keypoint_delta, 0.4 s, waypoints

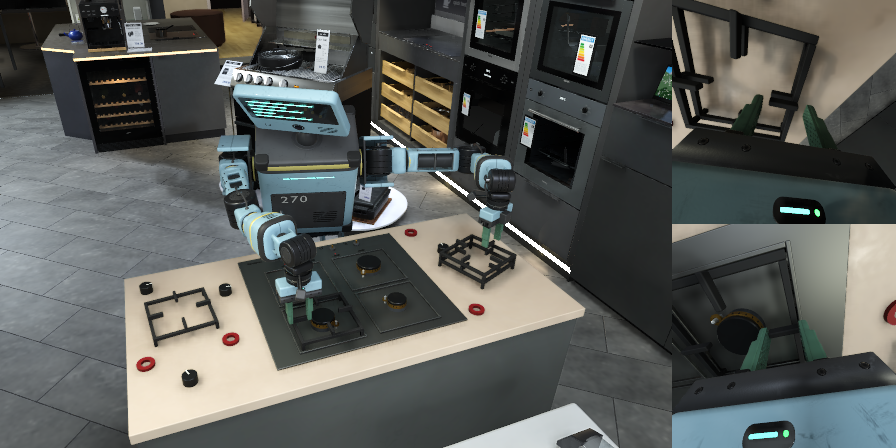R -99 892 1083, -1 100 0, -94 -1 -35, 40. L 498 863 1430, 0 100 0, 76 0 65, 57. Base. Camera 1812, 0 49 87, 100 0 0

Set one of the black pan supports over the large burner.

R499497500490500495516501504 L500520500500500500500500500 B500500500
